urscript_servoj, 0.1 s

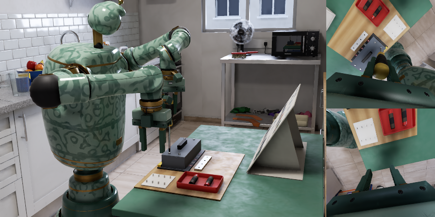R joints 120 73 -106 121 -118 108 -71, 417 -338 178, 0 1 -100, 99 -11 0, 50. L joints 124 0 -100 94 -93 93 -4, 397 -79 228, -1 -3 -100, -91 -41 2, 29. Torso joints 275. Base. Camera 768 -1375 568, -28 93 -24, 96 28 -3
servoj([2.0932, 1.2659, -1.8568, 2.1038, -2.0592, 1.8831, -1.2403]) # right
rq_move(139) # right
servoj([2.1719, -0.0005, -1.7427, 1.6378, -1.6253, 1.6196, -0.0664]) # left
rq_move(188) # left
set_torso([0.275])
set_base([0.000, 0.000, 0.0000])

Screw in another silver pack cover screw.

servoj([2.0930, 1.2650, -1.8568, 2.1038, -2.0594, 1.8829, -1.2394]) # right
servoj([2.1676, 0.0002, -1.7361, 1.6397, -1.6360, 1.6259, 0.4425]) # left
rq_move(255) # left
set_base([0.000, 0.000, -0.0001])
